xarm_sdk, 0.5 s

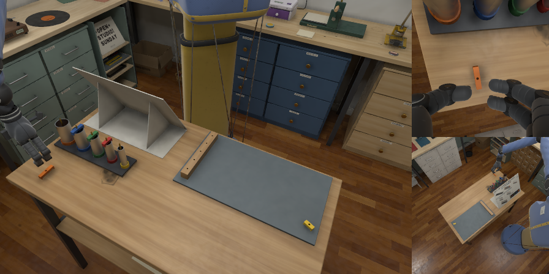R 509 -832 78, 13 10 -99, 79 58 17, 25, tips 0 -25 158, 15 23 160, -15 23 160. Base. Camera 1317 -474 853, -68 22 -70, 28 96 3
arm.set_servo_cartesian([509.3, -831.8, 78.0, 170.5, -0.3, 126.4])
arm.set_gripper_position(142)
arm.move_thumb(0.0, -25.3, 157.6)
arm.move_index(15.2, 22.6, 159.8)
arm.move_middle(-15.2, 22.6, 159.6)
base.move(0.0, 0.0, 0.0)

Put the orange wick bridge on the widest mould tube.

arm.set_servo_cartesian([509.6, -830.8, 54.3, 179.9, 0.2, 137.9])
arm.set_gripper_position(148)
arm.move_thumb(0.0, -25.5, 158.9)
arm.move_index(15.2, 23.6, 159.8)
arm.move_middle(-15.2, 23.8, 160.5)
